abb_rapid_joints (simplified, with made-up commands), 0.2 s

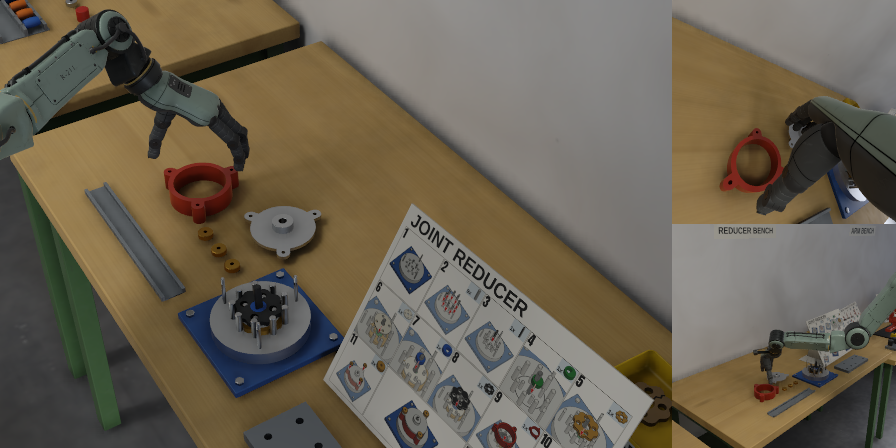R joints -64 27 63 -34 -77 71, 449 514 928, -1 -1 -100, 100 -7 -1, 115, tips 19 -17 146, 27 129 147, 5 130 148, -16 130 144. Torso joints 825. Base. Camera 616 -888 1975, 4 75 -66, 100 -5 0
MoveAbsJ [-63.8,27.4,62.8,-34.5,-77.5,71.3], v10, fine, tool0;
g_MoveTo 115.2;
Set_thumb [19.4,-17.2,145.6];
Set_index [27.2,129.2,147.0];
Set_middle [5.3,129.6,148.0];
Set_ring [-16.1,129.8,143.7];
Set_torso [824.8];
Set_base [0.0,0.0,0.0];

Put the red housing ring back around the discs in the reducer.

MoveAbsJ [-64.9,30.4,52.5,-36.3,-73.0,79.1], v300, fine, tool0;
Set_thumb [19.5,-17.1,145.8];
Set_index [27.1,129.6,146.9];
Set_middle [5.3,129.9,147.9];
Set_ring [-16.2,130.3,144.1];
